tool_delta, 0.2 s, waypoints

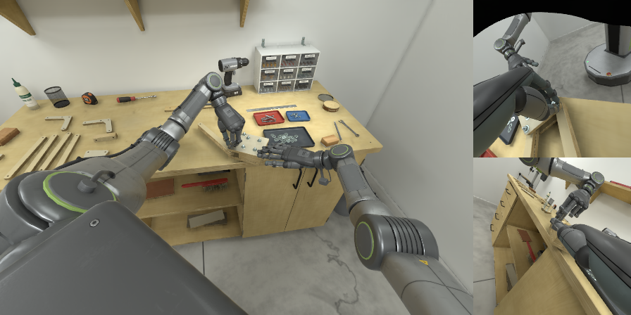R 176 634 564, -33 92 20, -80 -39 46, 27, tips 66 123 89, 30 164 123, 5 172 131, -20 166 123, -47 145 104. L -30 567 664, 1 100 0, -72 0 70, 0, tips 18 -48 148, 28 -66 148, 7 -65 149, -12 -51 67, -26 -50 61. Camera 1544, 0 70 72, 100 0 0

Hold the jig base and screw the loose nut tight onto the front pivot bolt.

R501498504503501500485i500501499m499490508r500500500l500500500 L500499500499501498500t500501500i500499500m500499500r500500500l501501500
